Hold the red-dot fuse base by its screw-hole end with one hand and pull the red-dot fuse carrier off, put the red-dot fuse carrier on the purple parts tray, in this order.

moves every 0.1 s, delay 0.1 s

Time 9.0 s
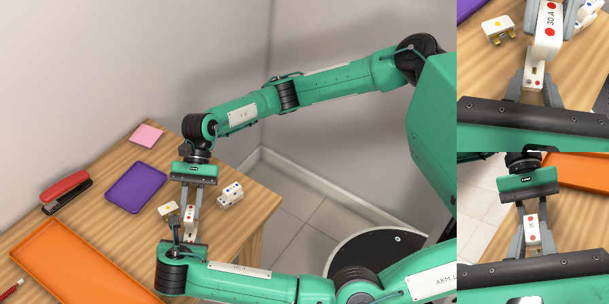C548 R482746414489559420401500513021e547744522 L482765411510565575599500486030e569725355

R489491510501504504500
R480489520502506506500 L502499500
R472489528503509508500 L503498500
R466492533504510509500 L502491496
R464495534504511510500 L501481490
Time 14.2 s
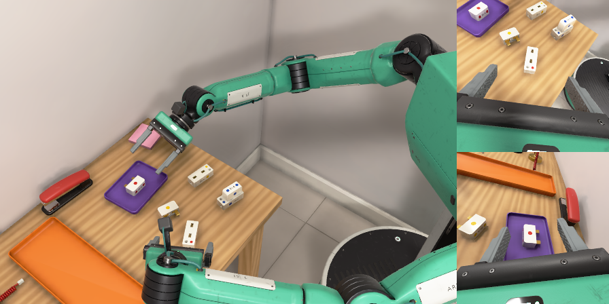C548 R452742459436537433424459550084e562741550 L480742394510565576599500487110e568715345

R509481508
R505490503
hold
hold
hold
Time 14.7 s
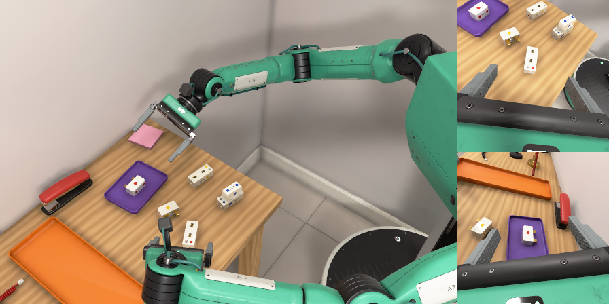C548 R455735462436537433424459550110e563739553 L480742394510565576599500487110e568715345

hold
hold
hold
hold
hold
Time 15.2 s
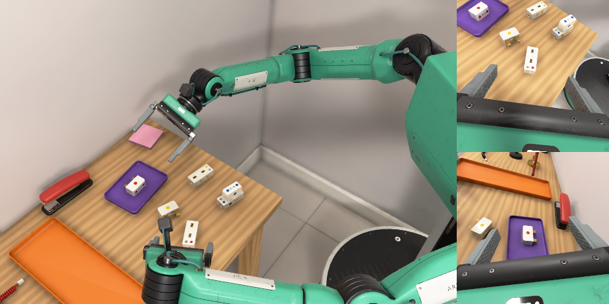C548 R455735462436537433424459550110e563739553 L480742394510565576599500487110e568715345

hold
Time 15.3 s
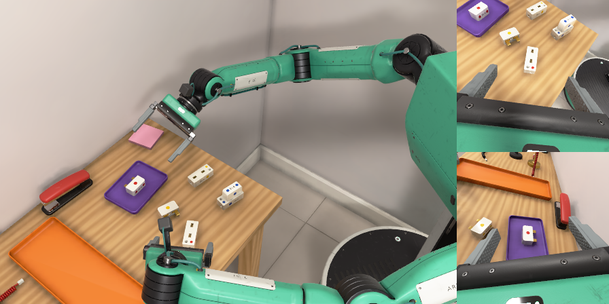C548 R455735462436537433424459550110e563739553 L480742394510565576599500487110e568715345

hold
hold
hold
hold
hold
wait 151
done
